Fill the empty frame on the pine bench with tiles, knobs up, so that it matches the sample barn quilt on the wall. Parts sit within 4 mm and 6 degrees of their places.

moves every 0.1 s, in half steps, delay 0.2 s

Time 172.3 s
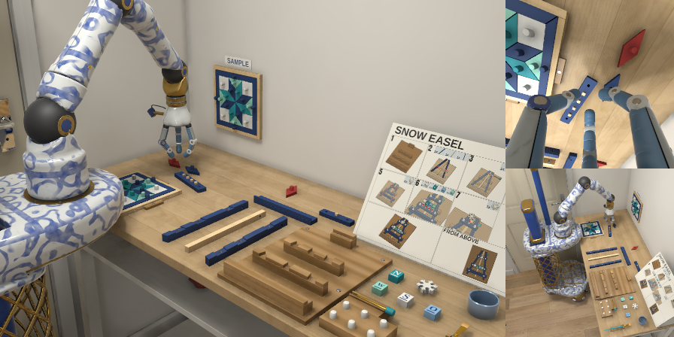C522 R442657664500600499588501548032t500476646i521512646m479512646e413539611

R524510528502566500500
R520512525500562498500
R518514523500552498500
R515516519500540500500
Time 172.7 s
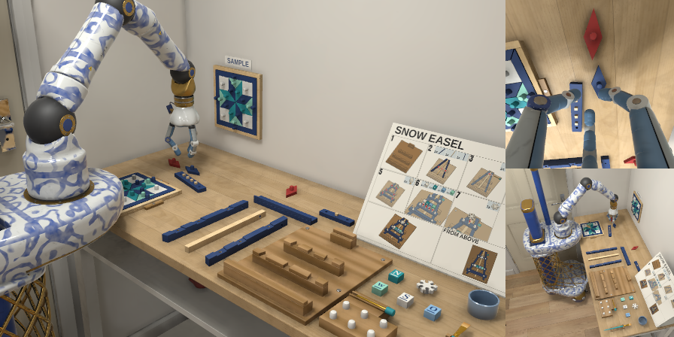C522 R447659670500600499600500501032t500476646i521512646m479512646e413545618

R509516511502526500500
R506516506502516498500
R502510502
R500504502500502500500
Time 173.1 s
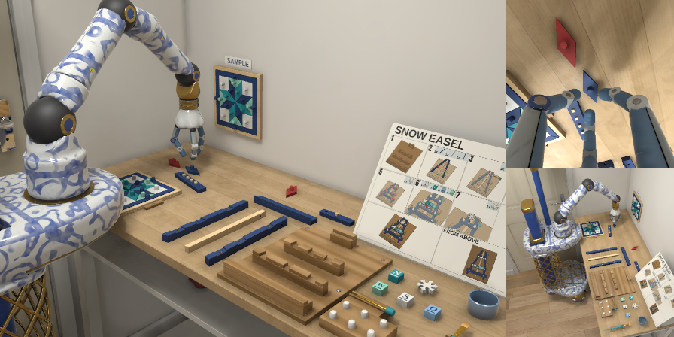C522 R449662673500600500598500481032t500476646i521512646m479512646e413548621

R500500500
hold
R500500498t500502500i498500500m502499500
R500514498t500504500i496498500m503498500
R500528496m503498500
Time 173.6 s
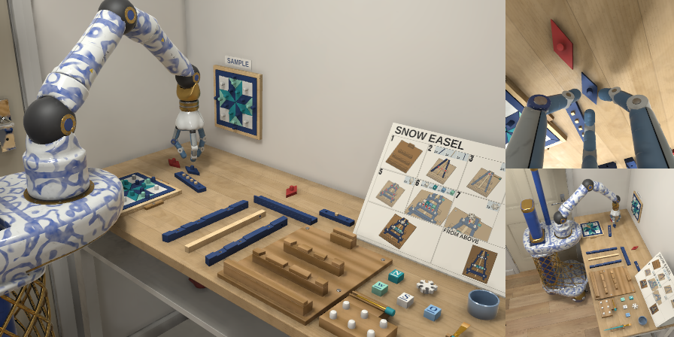C522 R449663673500600500598500479032t500476646i521512646m479512646e413549621

R500534496t500504500i497498500m504498500
R500532498t500504500i496498500m504498500
R498524498t500504500m504498500
R500516498t500504500i496498500m504498500
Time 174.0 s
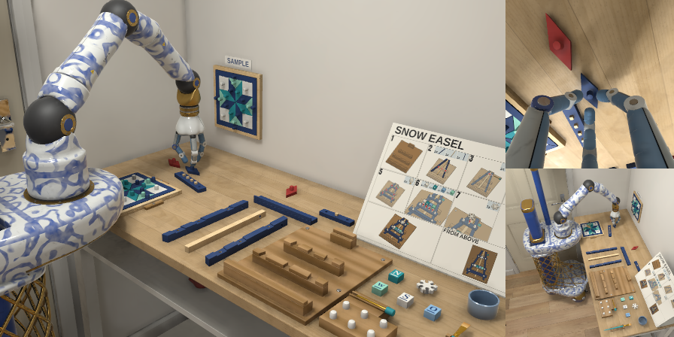C522 R449668673500600500598500479023t500481646i517510646m483510646e414553623

Rt500504500i496498500m504498500
Rt500504500i496498500m504498500
Rt500504500i496498500m504498500
Rt500504500i496497500m504498500
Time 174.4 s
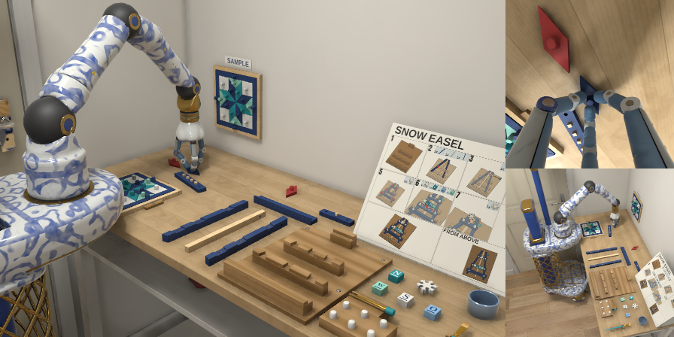C522 R449671672500600500598500479014t500486646i513508646m487508646e415554624

Rt500501499i497498498m503498498
Rt500504497i493496495m507496495
Rt500506497i492495495m508495495
Ri493496496m507496496
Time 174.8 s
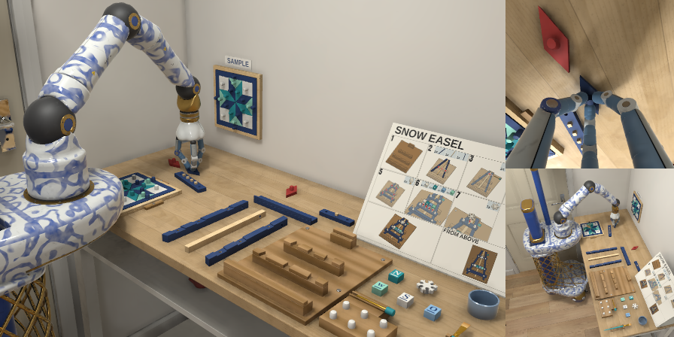C522 R449671672500600500598500479009t500488647i511506647m489506647e415553624

hold
Rt500505497
hold
hold
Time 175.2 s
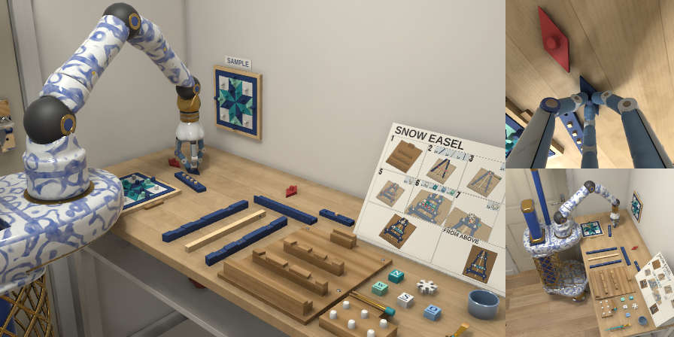C522 R449671672500600500598500479008t500488646i511506646m489506646e415554624

R500488500
R498472500500498500500
R496450498
R490436493500498500500
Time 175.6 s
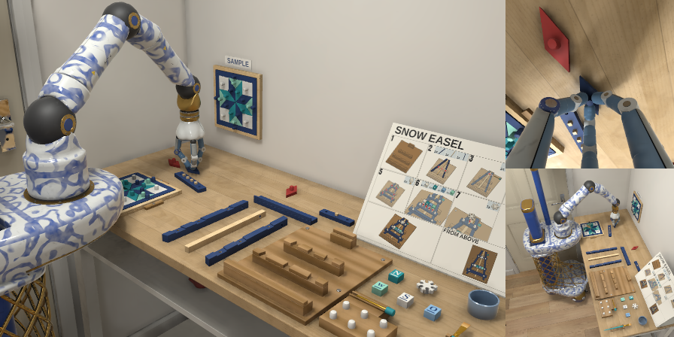C522 R449669672500600500598500479008t500488646i511506646m490506646e414552623

R466434476500490500500
R439444454500482500500
R416460436500476500500
R403474427498474502500
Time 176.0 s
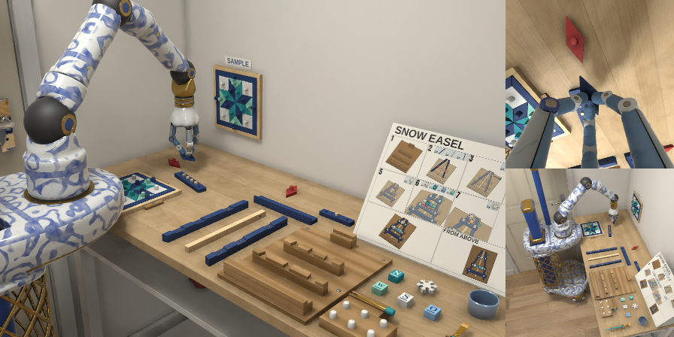C522 R443656667500600501599500486008t500488646i511506646m490506646e408541615

R397486423498472502500
R395496422498470502500
R395506422498470502500
R397516423498472502500
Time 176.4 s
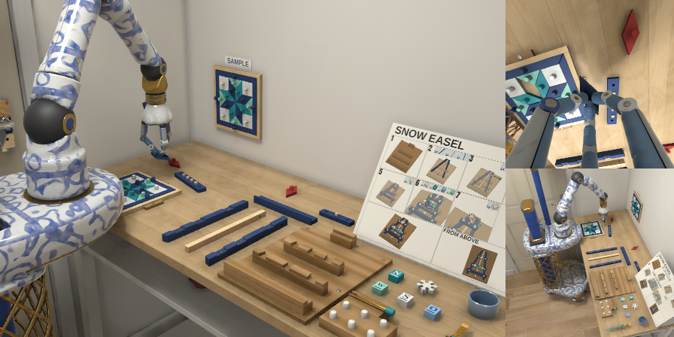C522 R422653652500600501600500506008t500488646i511506646m490506646e399529603

R405526427498474502500
R416536438498476502500
R441546458498482502500
R466550476498490502500
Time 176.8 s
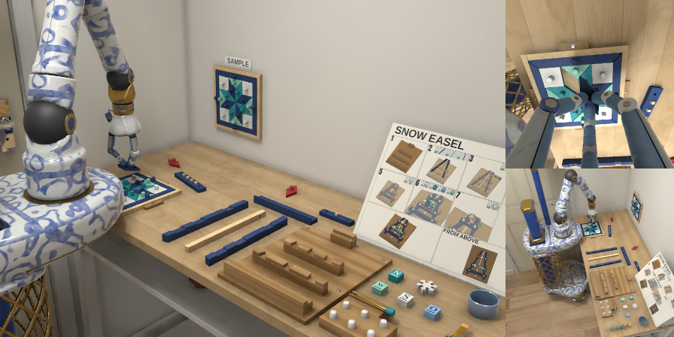C522 R403658636500600500597500525008t500488646i511506646m490506646e392524597

R487540489
R496526496
R500514498
hold
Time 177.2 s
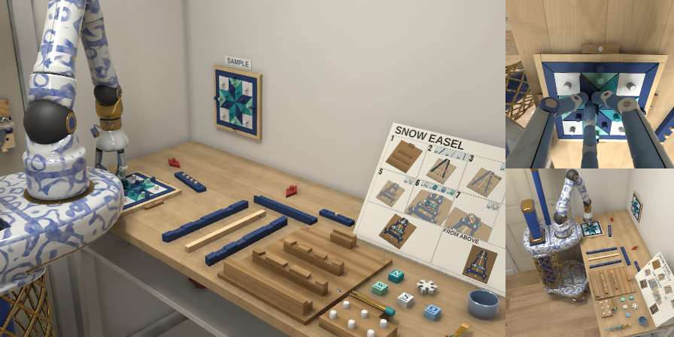C522 R398665633499600499596501529008t500488646i511506646m490506646e392527602

R500500500
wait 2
R500500502
R502502502500502498500
R502506502
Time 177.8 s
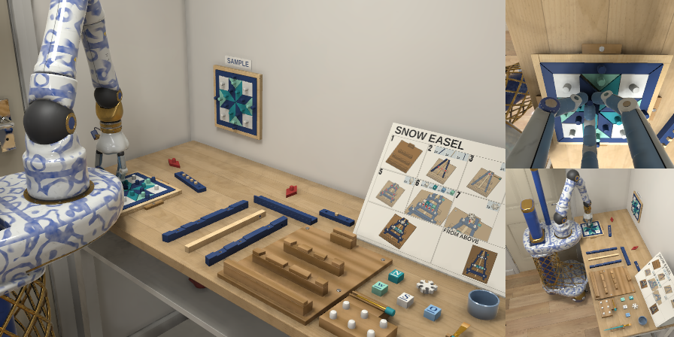C522 R398667633499600499596501529008t500488646i511506646m490506646e393528604

R500510500
R500512500
R500510500
R500508500
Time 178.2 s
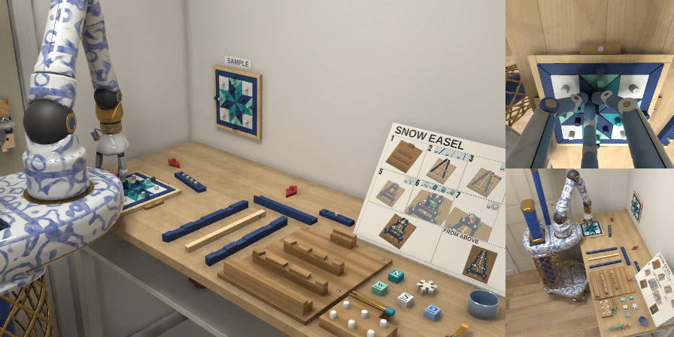C522 R398668633500600499596500528008t500488646i511506646m490506646e392529606

hold
hold
hold
R498502500t500503499i496498498m504498498
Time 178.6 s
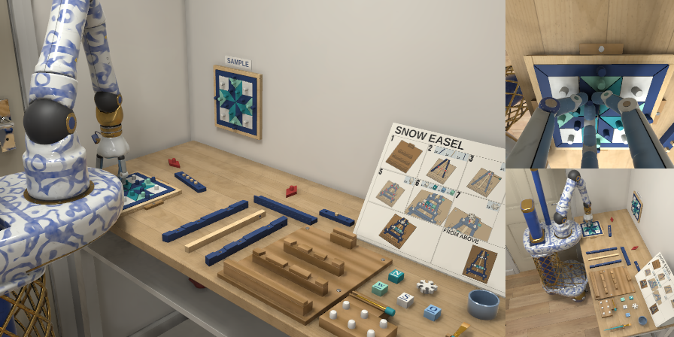C522 R398670633500600499596500528008t500488646i511506646m490506646e392530607

Rt500501500i499500500m501500500
Rt500499500i501500500m499500500
Rt500498500i502501500m499501500
Rt500497500m498501500
R500498500t500497500i502501500m498501500
R502488500t500492500i508504500m492505500
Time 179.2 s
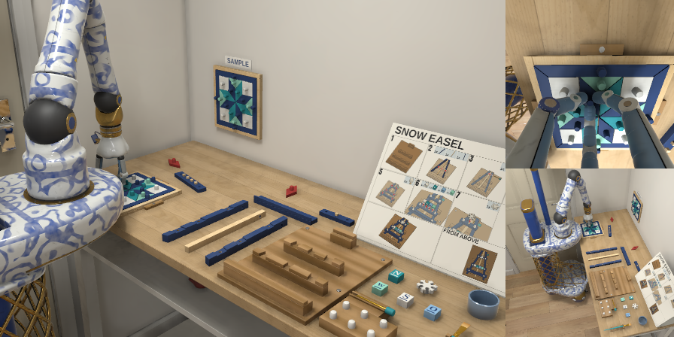C522 R398670633500600499596500528011t500486646i512507646m488507646e392530607

R502474500t500487500i512507500m487507500
R500450498t500483500i515509500m485509500
R500428500t500484500i514508500m486508500
R500410500
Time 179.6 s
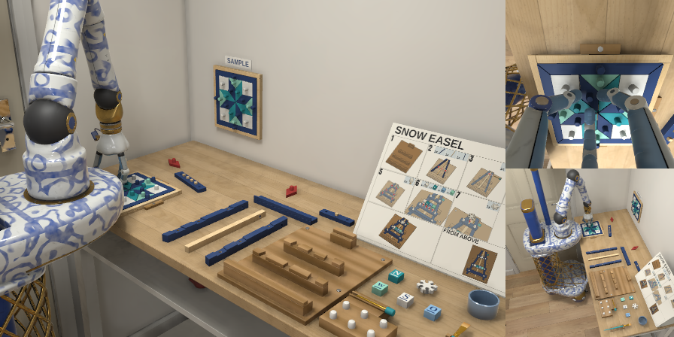C522 R398664633500600500596500528038t500472646i523513646m476514646e391527602

R500406498
R500416498
R500434500
R502456500
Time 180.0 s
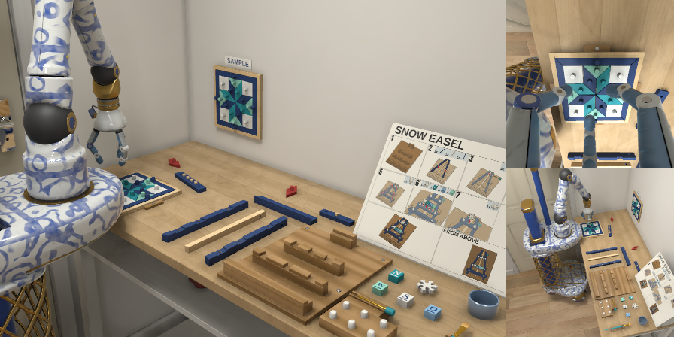C522 R398646633500600500596500528059t500462646i532518646m468519646e388519585

R502474500
R502488500
hold
R500498500
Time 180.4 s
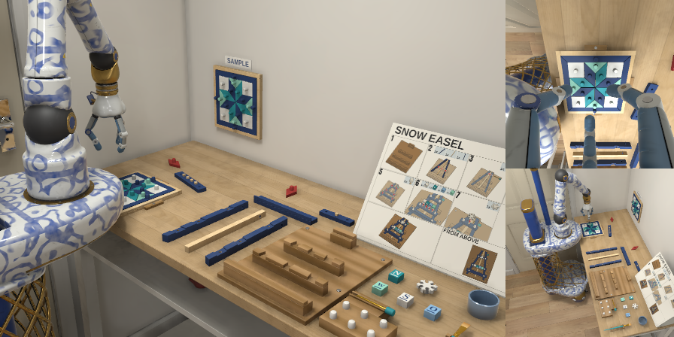C522 R398640633500600500596500528059t500462646i532519646m467519646e387518579

hold
hold
hold
hold
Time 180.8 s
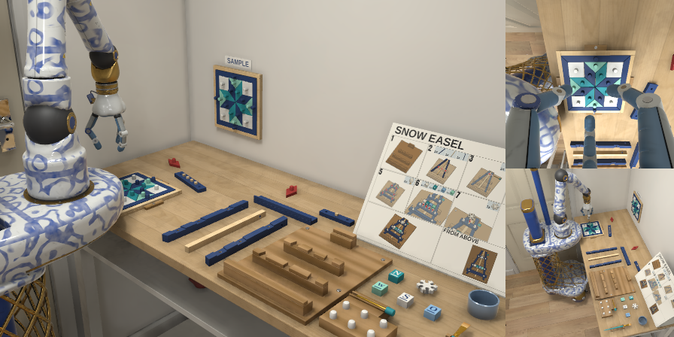C522 R398639633500600499596500528059t500462646i532519646m467519646e387517579

R500500500
hold
hold
hold
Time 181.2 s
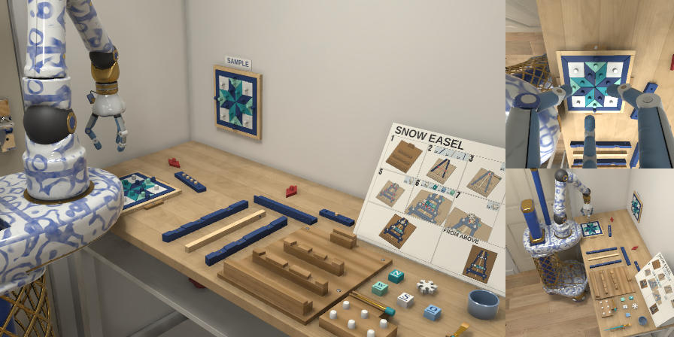C522 R398640633500600499596500528059t500462646i532519646m467519646e387518579

done
